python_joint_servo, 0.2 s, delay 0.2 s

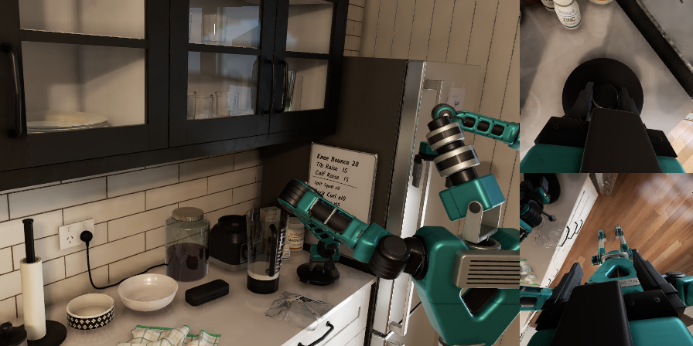R joints 154 8 -101 80 -28 101 -108, 283 21 439, 0 0 -100, 0 -100 0, 94. L joints -59 132 29 113 44 -36 92, 526 283 44, 61 0 -79, 0 -100 0, 46. Torso joints 235. Camera -1004 685 781, 96 -10 -25, -9 -99 6
right.servo_j([2.683, 0.137, -1.756, 1.395, -0.484, 1.764, -1.879])
right.gripper.move(0.094)
left.servo_j([-1.026, 2.305, 0.511, 1.965, 0.774, -0.630, 1.599])
left.gripper.move(0.046)
torso.move(0.235)

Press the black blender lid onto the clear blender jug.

right.servo_j([2.684, 0.138, -1.756, 1.396, -0.484, 1.764, -1.878])
left.servo_j([-0.971, 2.307, 0.494, 1.981, 0.829, -0.629, 1.564])
left.gripper.move(0.037)
